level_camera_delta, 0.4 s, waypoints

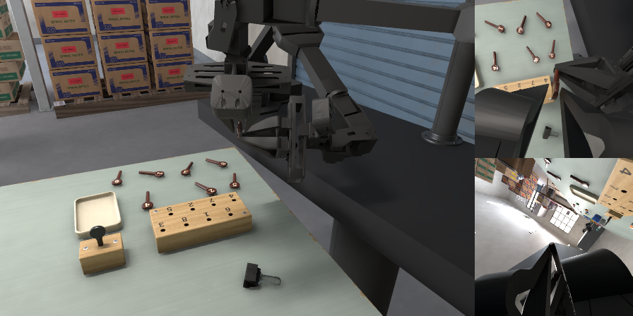R 9 239 553, -100 -4 6, -7 68 -73, 6. L 0 210 520, 1 95 31, 100 1 -8, 16. Camera 381, -1 45 89, 100 1 0

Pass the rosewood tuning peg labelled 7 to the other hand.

R500500500500500500494 L501499501500500500498
